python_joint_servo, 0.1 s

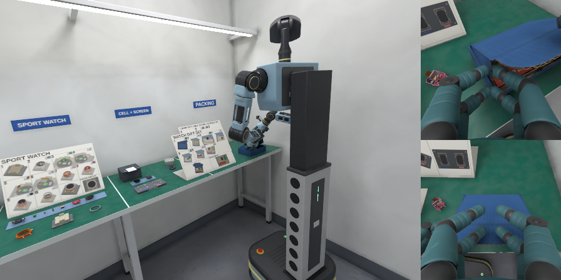R joints -13 16 -19 121 -3 -60 109, 463 -157 165, 69 10 -72, 15 -99 0, 14, tips 19 -15 131, 19 15 131, -19 15 131, -19 -15 131. L joints 12 8 -66 83 -34 -49 154, 447 -67 77, 76 -26 -59, -35 -93 -5, 0, tips 19 6 130, 19 -8 129, -19 -5 130, -19 6 130. Torso joints 862. Base. Camera -707 881 506, 86 -46 -23, -49 -87 -8
right.servo_j([-0.235, 0.280, -0.336, 2.111, -0.050, -1.051, 1.900])
right.gripper.move(0.014)
right.move_thumb(0.019, -0.015, 0.131)
right.move_index(0.019, 0.015, 0.131)
right.move_middle(-0.019, 0.015, 0.131)
right.move_ring(-0.019, -0.015, 0.131)
left.servo_j([0.215, 0.148, -1.160, 1.450, -0.597, -0.848, 2.691])
left.gripper.move(0.000)
left.move_thumb(0.019, 0.006, 0.130)
left.move_index(0.019, -0.008, 0.129)
left.move_middle(-0.019, -0.005, 0.130)
left.move_ring(-0.019, 0.006, 0.130)
torso.move(0.862)
base.move(0.000, 0.000, 0.000)

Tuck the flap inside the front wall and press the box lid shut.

right.servo_j([-0.231, 0.280, -0.335, 2.107, -0.047, -1.051, 1.897])
right.move_index(0.019, 0.016, 0.131)
left.servo_j([0.218, 0.147, -1.160, 1.447, -0.590, -0.848, 2.686])
left.move_thumb(0.019, -0.004, 0.125)
left.move_index(0.021, 0.002, 0.126)
left.move_middle(-0.019, 0.010, 0.122)
left.move_ring(-0.019, -0.008, 0.123)
